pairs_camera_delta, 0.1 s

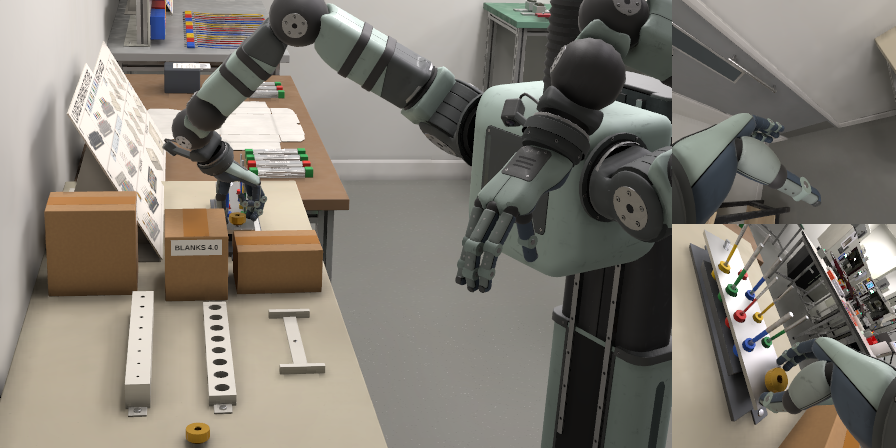R -174 -14 1996, -3 95 32, 80 -17 58, 42, tips 12 12 105, 20 66 106, 5 67 105, -8 34 56. L 158 39 1082, -4 94 33, 72 -21 66, 81, tips 13 10 103, 18 -89 104, 3 -89 105, -11 -90 102. Base. Camera 718, 4 -94 -33

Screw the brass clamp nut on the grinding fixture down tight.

R: position x=+0 y=+0 z=+0 rotation rx=+1.3 ry=-25.7 rz=-8.5 grip=+1 thumb thumb_x=+0 thumb_y=+0 thumb_z=+0 index index_x=+0 index_y=+0 index_z=+0 middle middle_x=+0 middle_y=+0 middle_z=+0 ring ring_x=+0 ring_y=+0 ring_z=-1 | L: position x=+0 y=+1 z=-1 | base forward=+0 left=+0 turn_left=+0.0
